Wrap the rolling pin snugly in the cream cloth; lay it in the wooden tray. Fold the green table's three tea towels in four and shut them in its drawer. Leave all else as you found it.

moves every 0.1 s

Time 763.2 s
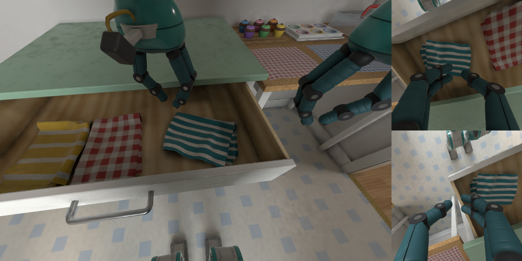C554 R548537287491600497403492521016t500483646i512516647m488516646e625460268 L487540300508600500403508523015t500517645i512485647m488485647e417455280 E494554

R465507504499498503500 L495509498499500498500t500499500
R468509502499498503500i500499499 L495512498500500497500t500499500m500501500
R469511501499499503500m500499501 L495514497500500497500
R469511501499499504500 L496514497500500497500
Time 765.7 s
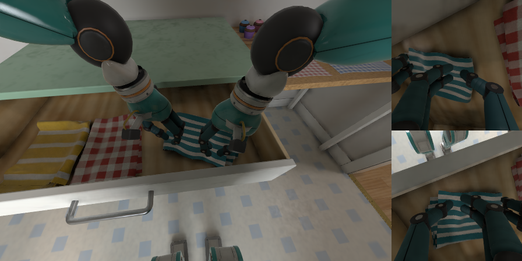C554 R512572288476597490404478518012t500485646i512515646m488514647e596493282 L482572297522597499405522523012t500515645i512486646m488486647e410477274 E494554

R500515503 L501513499
R500512503 L500510500
hold
hold
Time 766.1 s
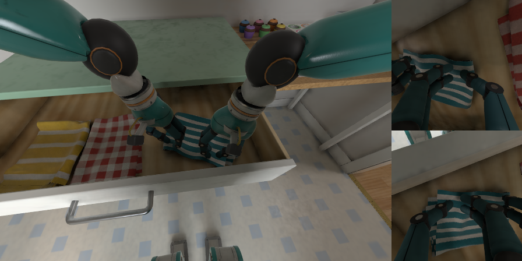C554 R512577289476597490404478518012t500485646i512515646m488514647e595495281 L482576297522597498405522523012t500515645i512486646m488486647e411479274 E494554

L500500499
hold
hold
R501503500 L500503500
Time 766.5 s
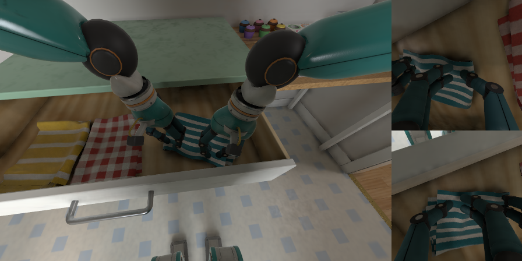C554 R512577289476597490404478518012t500485646i512515646m488514647e595495281 L482576297522597499405522523012t500515645i512486646m488486647e411479274 E494554

R501506500 L500506501
R500507499 L500508500
R499506500 L500507500
R500506500 L500507500
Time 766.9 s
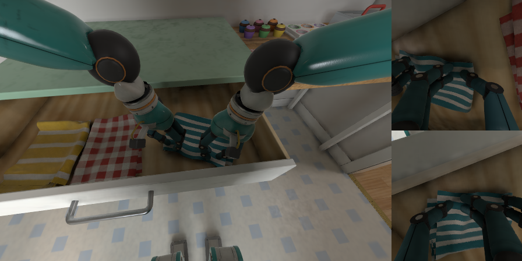C554 R512579289476597490404478518012t500485646i512515646m488514647e595496281 L482579297522597498405522523012t500515645i512486646m488486646e412482274 E494554

R500506500 L500507500
R500506500 L500508500
R500506500 L500507500
L500504500t500501500
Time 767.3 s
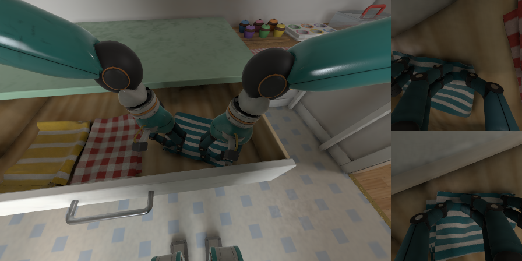C554 R512582289476597490404478518012t500485646i512515646m488514647e594498280 L482582297522597499405522523011t500514645i512486646m488486646e413484273 E494554

hold
Ri500499500 Lt500502501
Rt500499500
Lt500503502
hold
L500502500
Rt500498501 L500503500
Lt500504501
R500501501 L500504500t500504502
R502501500 Lt500505502
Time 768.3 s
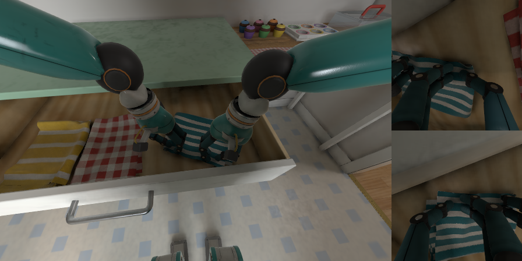C554 R512582289476597490404478518011t500485645i512514646m488514647e594498280 L482582297522598499405522523010t500513645i512486646m488486646e413484274 E494554

R503501500
R504501500
R505501501t500497501 Lt500506502
R505501501
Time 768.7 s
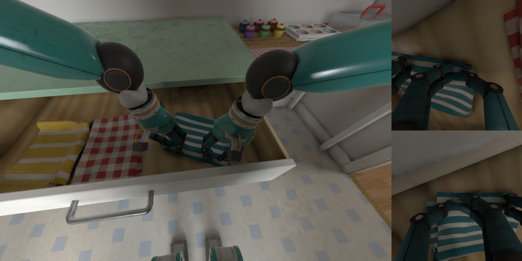C554 R514582289476597490404478518011t500486645i512514646m488514647e595497280 L482582297522598499405522523011t500513645i512486646m488486646e413484274 E494554

R505501500 Lt500507502
R504501500t500496501 Lt500507503
R504501500
R505501500 Lt500507503
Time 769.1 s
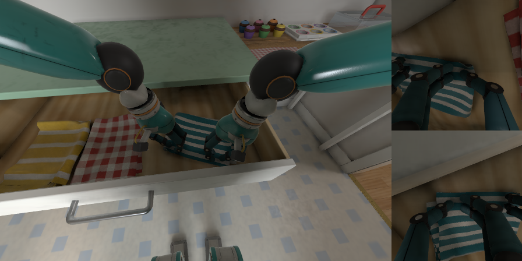C554 R515582289476597490404478518012t500485645i512514646m488514647e597497279 L482582297522598499405522523011t500514645i512486646m488486646e413484274 E494554

R505501500t500496502
R505501500 Lt500507503
R504501500
Lt500508503
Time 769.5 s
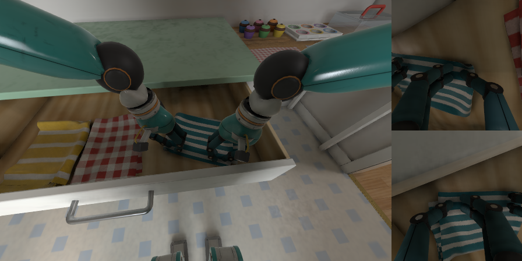C554 R517582289476597490404478518012t500485646i512514646m488514647e598497279 L483582297522598499405522523012t500514645i512486646m488486646e413484274 E494554

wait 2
R501499500
R501496500
R500494501 L500503500
R500494501t500500499
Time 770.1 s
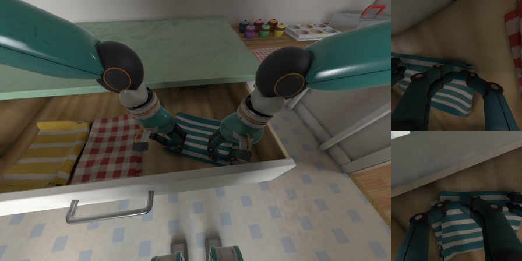C554 R517581288476597490404478518015t500482647i512514646m488514647e599496279 L483582297522598499405522523012t500515646i512486646m488486646e413484274 E494554

R500493501t500502499 L499501500t500508502
R499493501t500503499 L499499500
R499493501 L499498500
R500492500 L499497500
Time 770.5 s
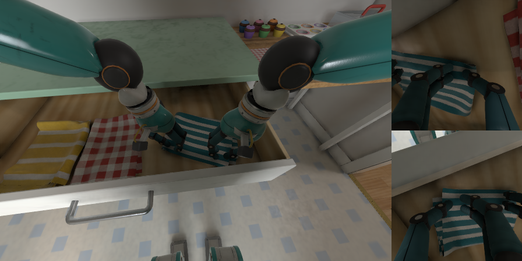C554 R517578289476597490404478518013t500484646i512514646m488514647e599494279 L483581297522597499405522523016t500519646i512486646m488486646e412483274 E494554

R500492499 L500496500t500502501
R500491499 L500494500t500499500
R500485500e503489504 L500486500t500495499
R500477500 L500478500t500494498e495483503
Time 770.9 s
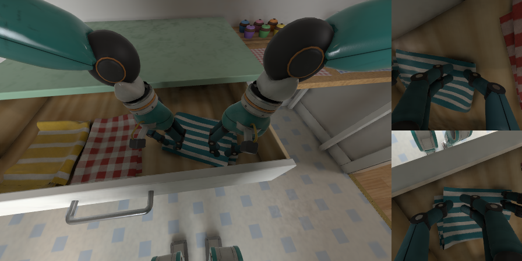C554 R517573288476597490404478518012t500485646i512514646m488514647e601491280 L482577297522597499405522523017t500520647i512486646m488486646e411481274 E494554

R500473500 L500475499e495481503
R501472499500499500500t500497500i500504501m500503500 L498475498e493482501
R505473499501498499500 L491476495501498499500
R510475499502497497500t500497500m500503500 L483476491503496498500t500499500
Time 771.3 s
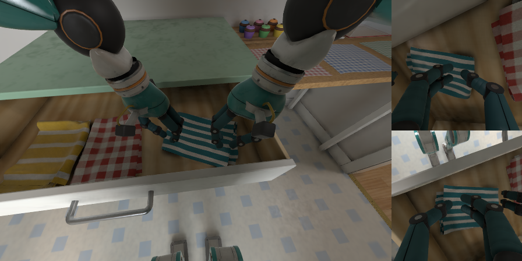C554 R518561288477597491404478516016t500483646i512516647m488516647e603484282 L481566296523597500405522523013t500516646i512486646m488486646e407473274 E494554

R512476499502497496500t500495500i500505500m500505500 L479477488504496498500
R513475498502497495500t500497500i500503500m500503500 L479477488504496498500
R513475498503497495500t500493500i500507500m500507500 L479477489504496498500
R513476498503497495500t500497500i500503500m500503500 L479477489504495498500
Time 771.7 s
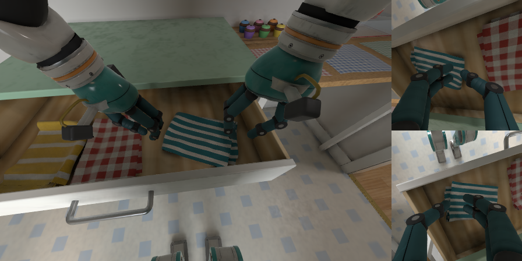C554 R524549288484598495402484511025t500478646i512521647m488520647e607476282 L471555291525596508404524518012t500515646i512486646m488486646e394465267 E494554

R513476498502497495500t500493500i500507500m500508500 L479477489504495498500
R512477499502497496500 L480478489503496498500
R508486500 L488487493
R503496500500499499500 L496496498
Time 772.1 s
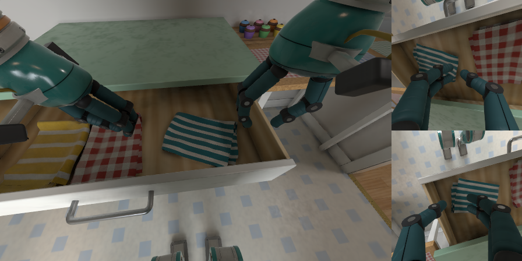C554 R529541288489599497401489507039t500472646i512527647m488528647e609469282 L464547287527595515404525514012t500515646i512486646m488486646e384459258 E494554

R500501500 L500500500500500500500
hold
L500501500
hold
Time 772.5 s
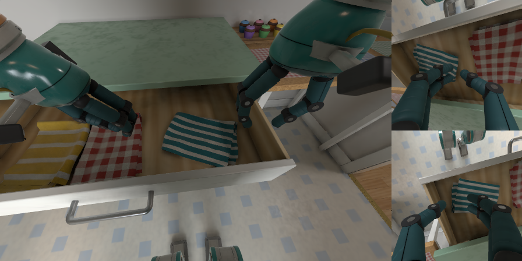C554 R529541287489599497401490506040t500471646i512527647m488528647e609469282 L464547287527595515404525514012t500515646i512486646m488486646e384459258 E494554

hold
L485502496502500498500
L469504492503499496500
L463505489504499495500
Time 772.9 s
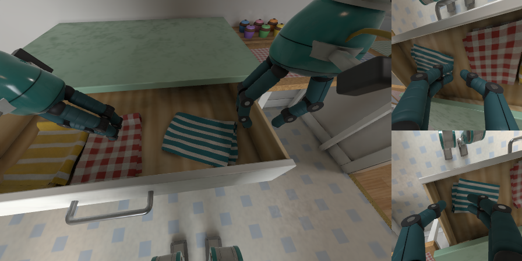C554 R529541287489599497401490506040t500471646i512527647m488528647e609469282 L455548285530594518405528514012t500515646i512486646m488486646e379458251 E494554

L464505489504500495500
L464505490504500496500e479489463
L464505490504499496500e483488465
L464506490504499496500e486488466
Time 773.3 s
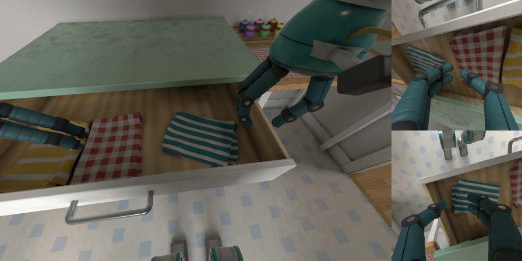C554 R529540287489599497401490506040t500471646i512527647m488528647e609469282 L440550280536590524407533515012t500515646i512486646m488486646e369454234 E494554

L464506490504499496500
L464504490504499496500
L465506488504500495500
L469505485505499497500
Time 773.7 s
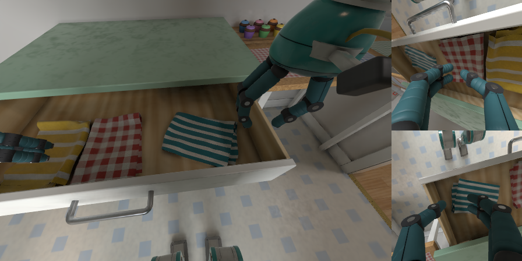C554 R529541287489599497401490506040t500471646i512527647m488528647e609469282 L426552276541586530409538516012t500515646i512486646m488486646e365449221 E494554

L474504481506499498500
L481503482506499499500
L485502487505499499500
L488502489503500499500
